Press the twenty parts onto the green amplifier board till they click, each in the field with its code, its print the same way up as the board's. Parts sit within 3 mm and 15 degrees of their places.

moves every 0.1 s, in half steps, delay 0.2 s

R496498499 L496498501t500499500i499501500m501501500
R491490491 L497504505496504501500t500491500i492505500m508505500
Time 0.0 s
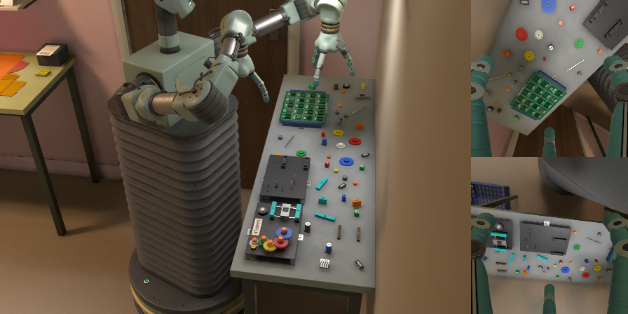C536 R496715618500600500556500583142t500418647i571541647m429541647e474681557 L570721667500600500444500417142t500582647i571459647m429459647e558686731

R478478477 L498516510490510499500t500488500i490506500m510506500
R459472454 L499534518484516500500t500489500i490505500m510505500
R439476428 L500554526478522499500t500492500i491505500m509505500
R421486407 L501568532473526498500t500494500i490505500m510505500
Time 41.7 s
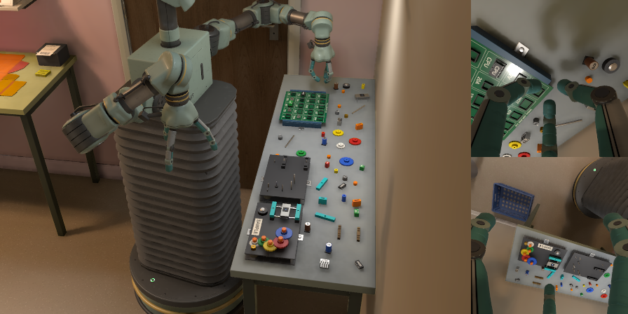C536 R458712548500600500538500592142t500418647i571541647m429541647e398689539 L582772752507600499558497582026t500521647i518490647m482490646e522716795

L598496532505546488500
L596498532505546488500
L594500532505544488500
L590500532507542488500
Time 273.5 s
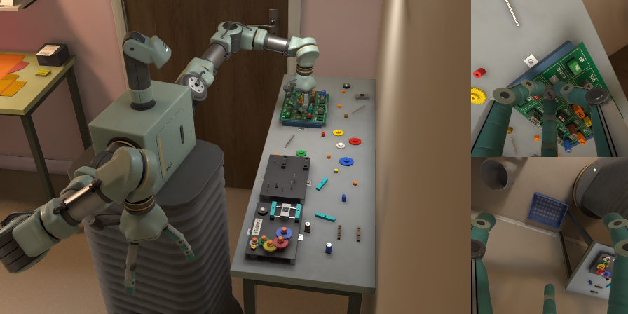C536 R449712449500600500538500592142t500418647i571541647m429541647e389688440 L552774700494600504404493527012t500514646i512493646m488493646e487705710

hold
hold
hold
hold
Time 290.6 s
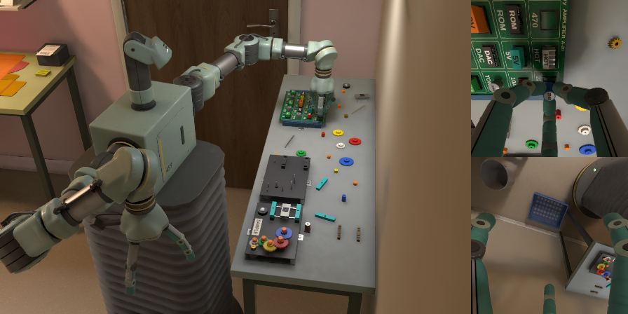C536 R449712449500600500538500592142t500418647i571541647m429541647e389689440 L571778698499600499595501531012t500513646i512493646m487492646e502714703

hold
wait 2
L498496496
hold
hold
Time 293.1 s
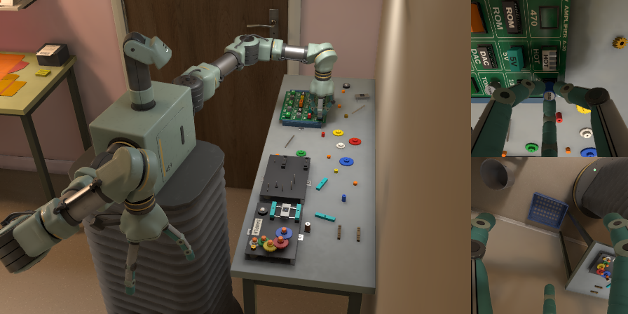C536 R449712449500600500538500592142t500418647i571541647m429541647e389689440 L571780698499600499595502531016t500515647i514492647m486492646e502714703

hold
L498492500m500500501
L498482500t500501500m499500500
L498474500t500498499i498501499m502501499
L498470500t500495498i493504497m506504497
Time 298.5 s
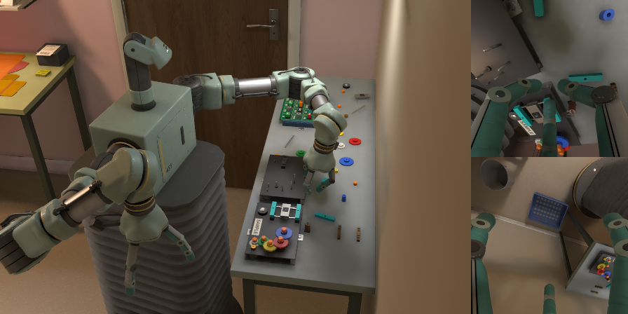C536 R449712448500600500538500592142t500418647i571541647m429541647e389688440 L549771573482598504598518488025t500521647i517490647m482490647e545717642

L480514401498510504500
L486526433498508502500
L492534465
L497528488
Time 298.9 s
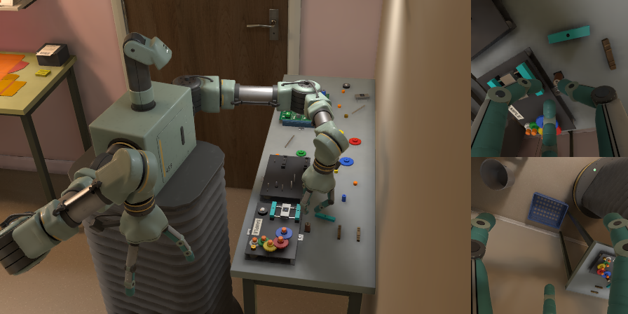C536 R449712448500600500538500592142t500418647i571541647m429541647e389688440 L545773553480598504596521481025t500521647i517490647m482490647e546718622

hold
hold
hold
L498498502500502500500
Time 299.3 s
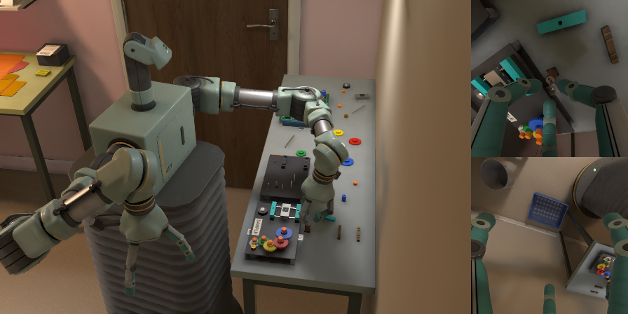C536 R449712449500600500538500592142t500418647i571541647m429541647e389688440 L544777550480598504596521480025t500521647i517490647m482490647e546721617

hold
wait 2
L498510508t500498499i497502498m503501499
L495524512t500494498i493504497m507504497
L495534512t500498499i498501499m502501499
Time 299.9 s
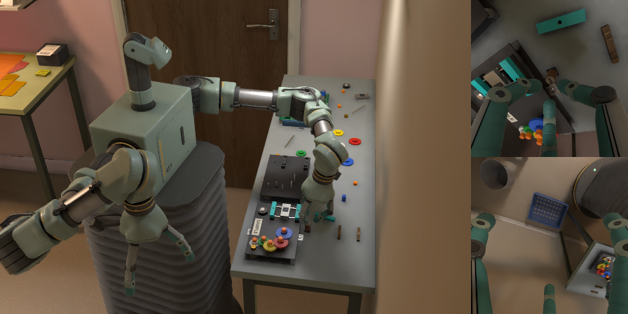C536 R449712448500600500538500592142t500418647i571541647m429541647e389688440 L544777550480598505596521479025t500521647i517490647m482490647e546721617

L498536508t500497499i495503498m504502498
L498530504t500502502i503498502m497498502
L498524502
Lt500502501
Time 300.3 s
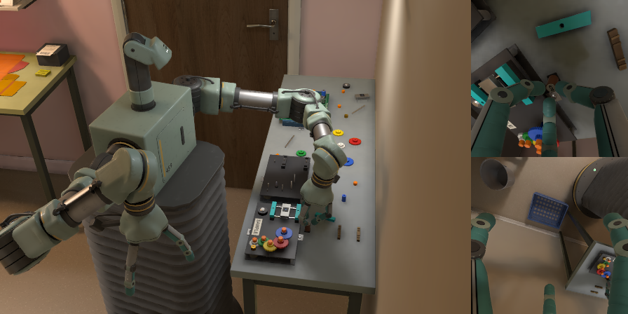C536 R449712448500600500538500592142t500418647i571541647m429541647e389688440 L544782551480598505596521479017t500517645i513492645m486492645e546724618

hold
hold
Lt500495500i496502500m504502500
Li495503500m504503500
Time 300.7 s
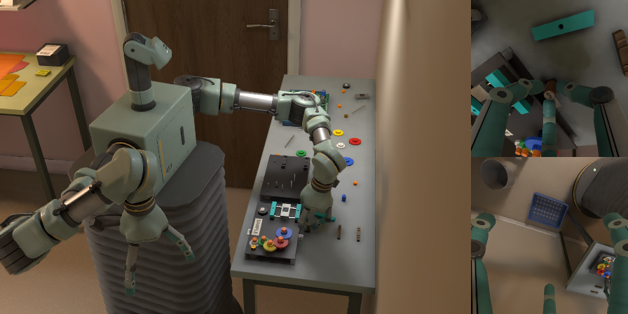C536 R449712448500600500538500592142t500418647i571541647m429541647e389688440 L544785551480598505596521479022t500519647i516491647m484490647e545726618

Lt500495500m504503500
Lt500495500i495503500m505503500
Lt500497499i496502498m504502498
Lt500494497i492505495m508505495
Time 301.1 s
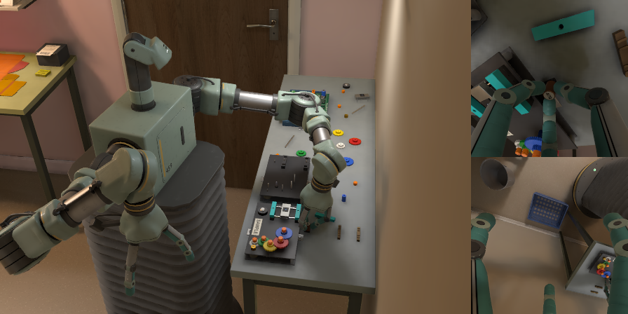C536 R449712448500600500538500592142t500418647i571541647m429541647e389688440 L544785551480598505596521479015t500515647i513493647m486492647e545726618

L500498504
L500490504i493504496m507504496
L500480502
L498466502
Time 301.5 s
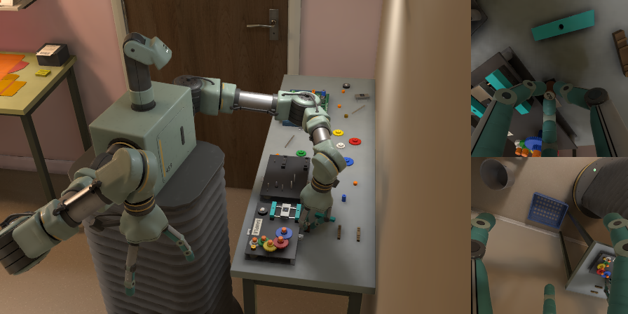C536 R449712448500600500538500592142t500418647i571541647m429541647e389688440 L544785551480598505596521479012t500514647i512494647m487493646e545726618

L498462502
L498468502
hold
hold
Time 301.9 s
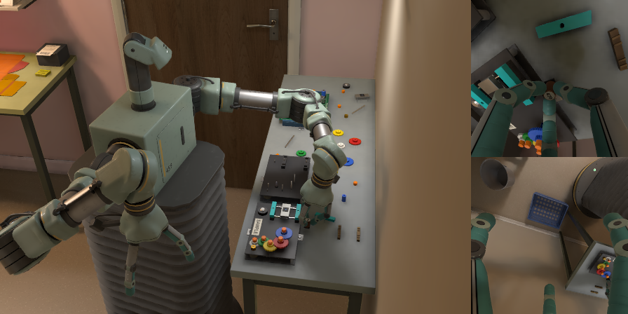C536 R449712448500600500538500592142t500418647i571541647m429541647e389688440 L544781551480598505596521479013t500514647i512493647m487493646e546723618

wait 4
L500498504
L500498506
hold
hold
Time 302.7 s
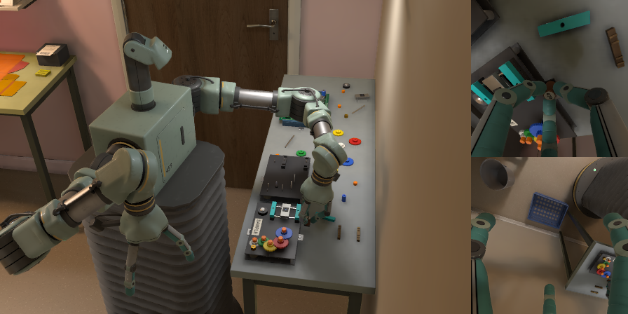C536 R449712448500600500538500592142t500418647i571541647m429541647e389688440 L544779551480598505596521479013t500514647i512493647m487493646e546722618

hold
hold
L498472504
L499448510498498500500
L506430538
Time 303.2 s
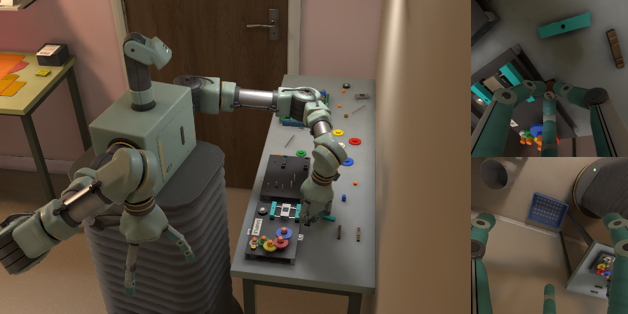C536 R449712448500600500538500592142t500418647i571541647m429541647e389688440 L544779551480598505596521479013t500514647i512493647m487493646e546722618

L511434575
L519452609
L522472630500498498500
L524486640
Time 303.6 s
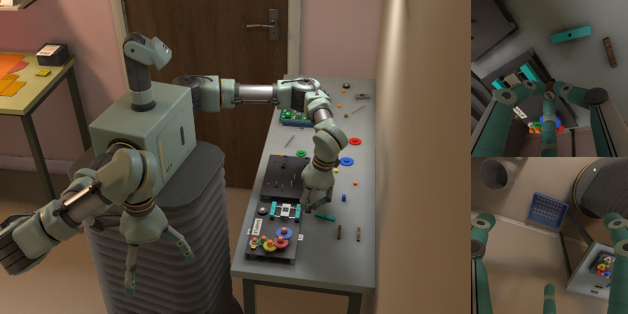C536 R449712448500600500538500592142t500418647i571541647m429541647e389688440 L545770558480598504596520480013t500514647i512493647m487493646e546716624

L523492642
L523492642
L523492642500498498500t500494497i494503497m506504497
L523494642
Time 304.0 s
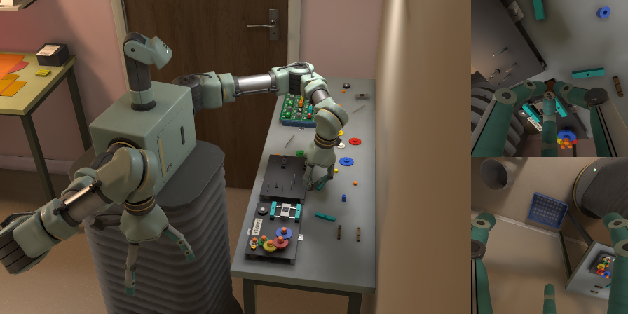C536 R449712449500600500538500592142t500418647i571541647m429541647e389688440 L549767580481598503596519481013t500514647i512493647m487493646e544713644

L525494642
L525494642
L525492642500498498500
L523494642
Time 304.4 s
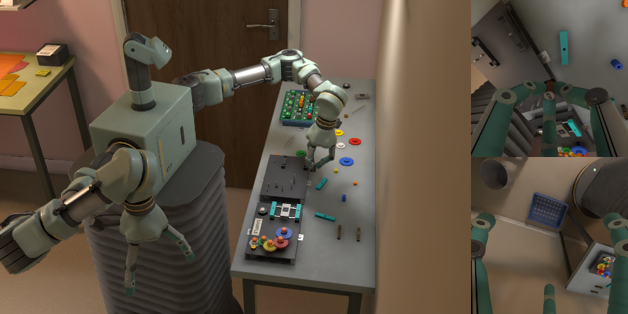C536 R449712449500600500538500592142t500418647i571541647m429541647e389689440 L554766603482598503596519481013t500514647i512493647m487493646e538711664

L523494642
L523494642
L523492642502498498500
L526492640
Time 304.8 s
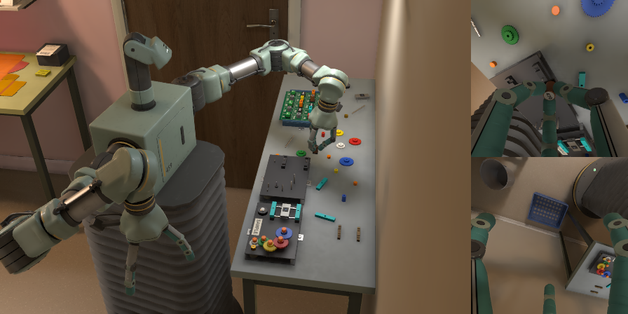C536 R449712449500600500538500592142t500418647i571541647m429541647e389689440 L558766626482598502597518482013t500514647i512493647m487493646e528709680

L526494640
L524494640500498498500
L523494642
L523492642
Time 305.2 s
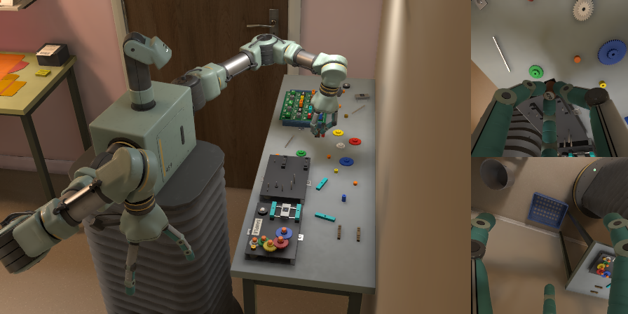C536 R449712449500600500538500592142t500418647i571541647m429541647e389689440 L563765649483598503597517483013t500514647i512493647m487493646e518709690

L524492640
L524492640500500498500
L524494640502498498500
L524494640
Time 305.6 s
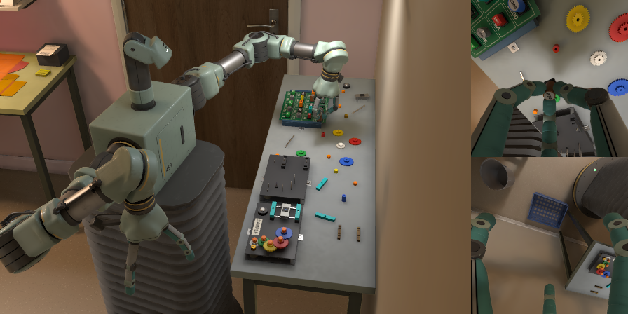C536 R449712449500600500538500592142t500418647i571541647m429541647e389688440 L567764672483599502597517484013t500514647i512493647m487493646e511709696

L524494640502498498500
L522494640
L522496636500500496500
L521506621
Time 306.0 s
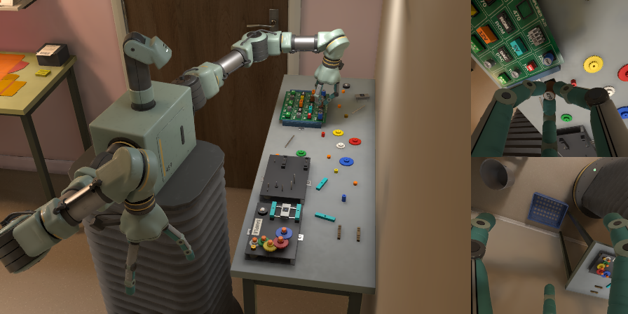C536 R449712449500600500538500592142t500418647i571541647m429541647e389688440 L571764695484599502598516485013t500514647i512493647m487493646e510709698

L518520603
L513536577502500498500
L507556547502498498500
L503564522
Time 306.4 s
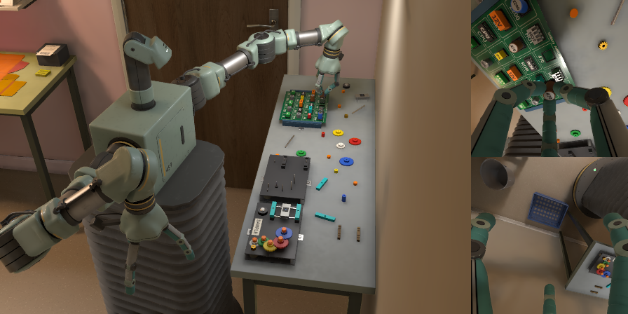C536 R449712449500600500538500592142t500418647i571541647m429541647e389688440 L575766715485599501598515485013t500514647i512493647m487493646e515708693

L500560508
L498542502
L496522500
hold
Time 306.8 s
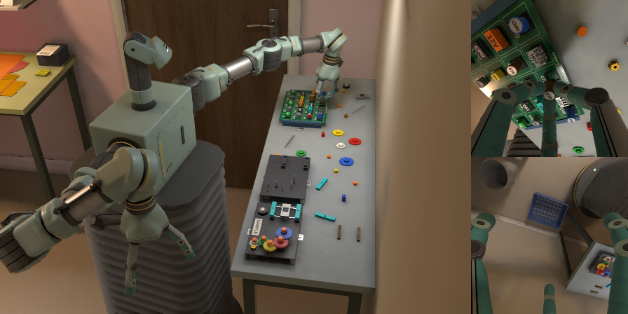C536 R449712449500600500538500592142t500418647i571541647m429541647e389688440 L576776719486599501598514486013t500514647i512493647m487493646e520713688

L496500500
hold
hold
L498500498
L498504500502500502500
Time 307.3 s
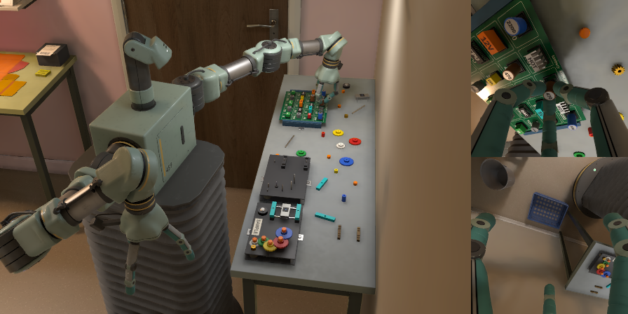C536 R449712449500600500538500592142t500418647i571541647m429541647e389688440 L576778719486599502598514486013t500514647i512493647m487493646e520714689

L498506500
L498506500
L498504498
L498502498
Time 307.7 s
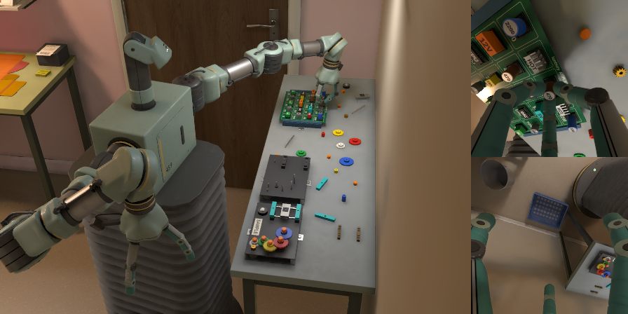C536 R449712449500600500538500592142t500418647i571541647m429541647e389688440 L576779720485599502598515486013t500514647i512493647m487493646e521715687

hold
hold
L496498500
hold
hold
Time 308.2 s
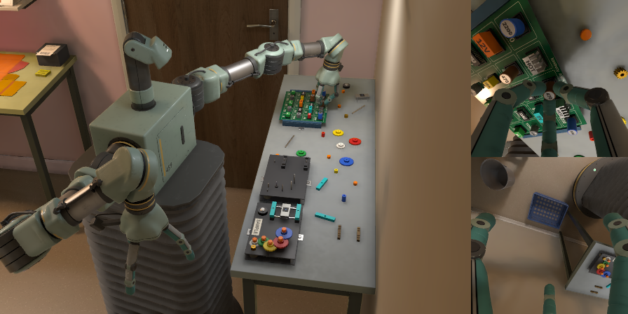C536 R449712449500600500538500592142t500418647i571541647m429541647e389688440 L576780719485599502598515486013t500514647i512493647m487493646e522716687

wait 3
L496496496
hold
hold
L496496498
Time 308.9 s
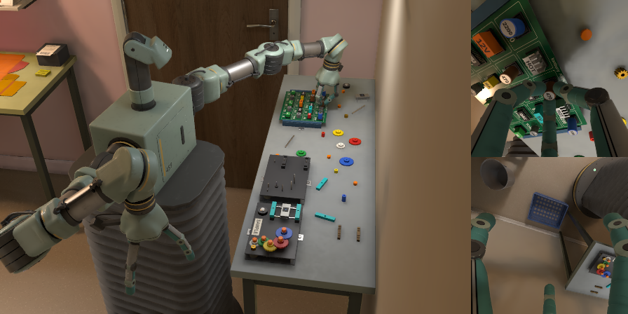C536 R449712449500600500538500592142t500418647i571541647m429541647e389688440 L576780719485599502598515486013t500514647i512493647m487493646e522716687

hold
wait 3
Lt500496498i495502498m504504498
Lt500499499i498501499m501501499
Lt500501500i501500500m499500500
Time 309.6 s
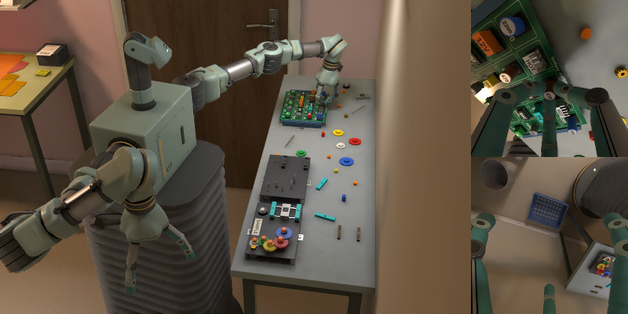C536 R449712449500600500538500592142t500418647i571541647m429541647e389688440 L576780719485599502598515486013t500514647i512493647m487493647e521715688

Lt500502500i502499500m498499500
Lt500503500i503498500m497498500
hold
Li503498500m499499500
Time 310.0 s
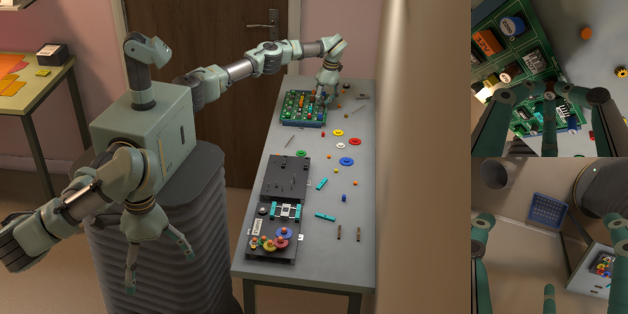C536 R449712449500600500538500592142t500418647i571541647m429541647e389688440 L576780719485599502598515486016t500516647i513493647m486492647e521715688

Lt500501500
L496494500
L496486500
L496476500t500499500i499501500m501501500
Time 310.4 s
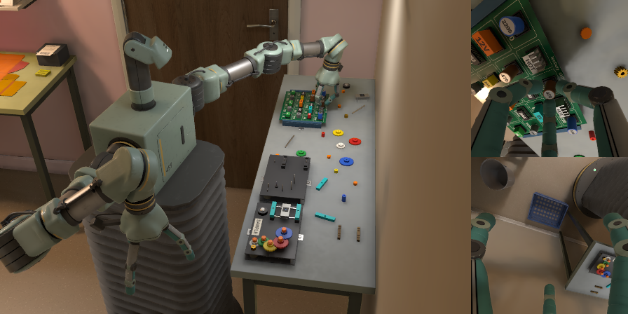C536 R449712449500600500538500592142t500418647i571541647m429541647e389688440 L576780719485599502598515486021t500518647i516491647m484491647e521715688

L496470498t500496499i494503498m505503498
L496468498t500497500i497502500m503502500
L496474500498500496500t500495500i496502500m504502500
L496482500498500492500i497502501m503502501
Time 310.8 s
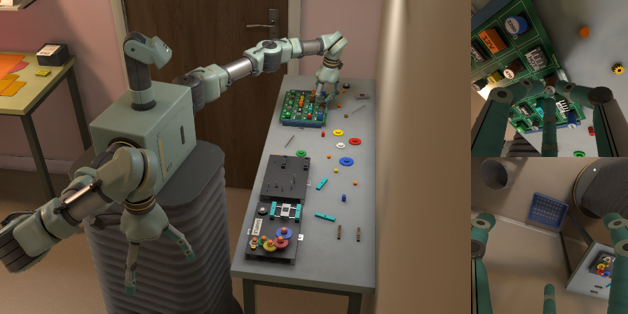C536 R449712449500600500538500592142t500418647i571541647m429541647e389688440 L576777719485599502598515486017t500516646i514492646m486492646e521714688

L494490500499500488500t500495500i496502500m504502500
L494492498499500486500t500495500i496503500m504503500
L494496500499500486500t500495500i495503500m505503500
L496498498497500486500t500495500m505503500
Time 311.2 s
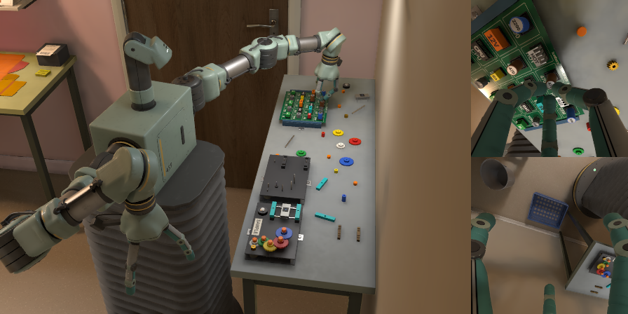C536 R449712449500600500538500592142t500418647i571541647m429541647e389688440 L575774719489599502598511486008t500511647i510494647m490494647e517712692

L496502498497500486500t500495500i495503500m505503500
L496504498497500486500t500497499i495502498m504502498
L496506500t500495497i493504496m506504496
L496508500t500494497i493504496m507504496
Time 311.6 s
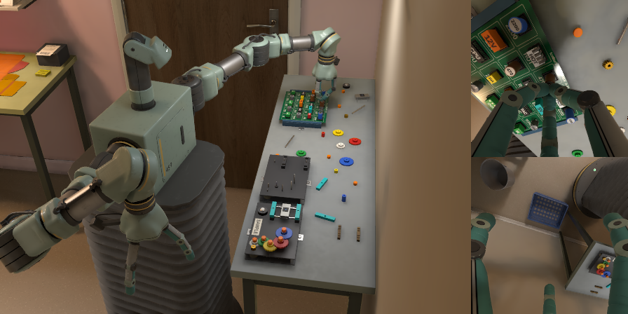C536 R449712449500600500538500592142t500418647i571541647m429541647e389688440 L575775719497600500599503486000t500507648i507496648m493496648e510713697

L498512500
L498514500
L498518498t500495498
L498524498t500493497i491506495m510506495
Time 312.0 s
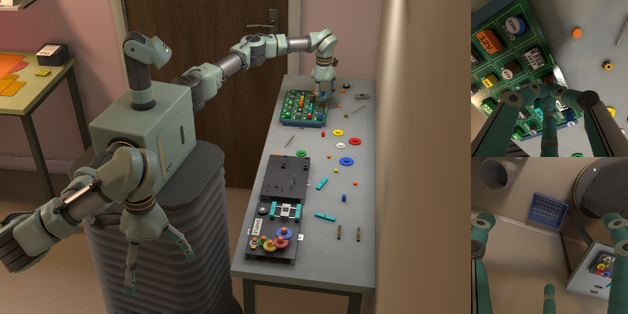C536 R449712449500600500538500592142t500418647i571541647m429541647e389688440 L575776719500600500599500486000t500507647i506496647m493496647e508713699

L498528500
L498532500
L498534500
hold
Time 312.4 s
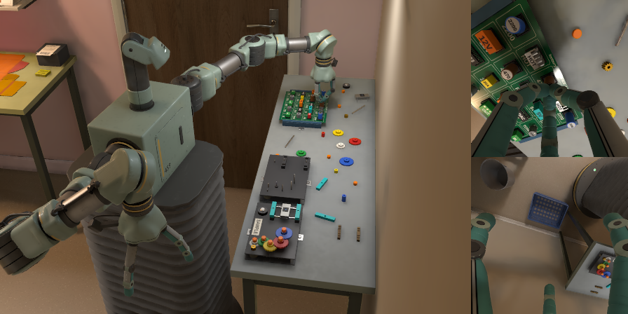C536 R448712448500600500538500592142t500418647i571541647m429541647e389688440 L575777719502600501599498486000t500507647i506496647m494496648e508714699

hold
hold
L498512500
L498492500i492505496m509505494
L498468500500500502500t500504500i501500499m499500498
